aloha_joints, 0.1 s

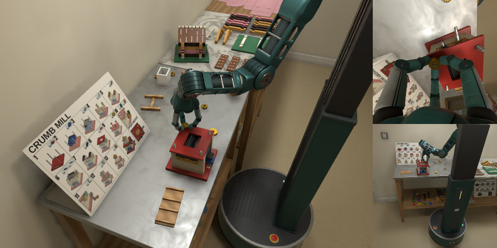R joints -53 23 86 -43 -112 -94, 383 285 992, 1 0 -100, -66 75 0, 21, tips 0 -19 152, 17 10 152, -15 9 152. Torso joints 837. Base. Camera 94 964 1700, 28 -67 -69, -92 -38 0
[-0.925, 0.400, 1.503, -0.750, -1.951, -1.635, 0.14, 0.000, -0.019, 0.152, 0.017, 0.010, 0.152, -0.015, 0.009, 0.152, 0.837, 0.000, 0.000, 0.000]

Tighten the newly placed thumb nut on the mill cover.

[-0.927, 0.395, 1.510, -0.750, -1.948, -1.642, 0.04, 0.000, -0.014, 0.150, 0.011, 0.005, 0.149, -0.009, 0.005, 0.149, 0.837, 0.000, 0.000, 0.000]
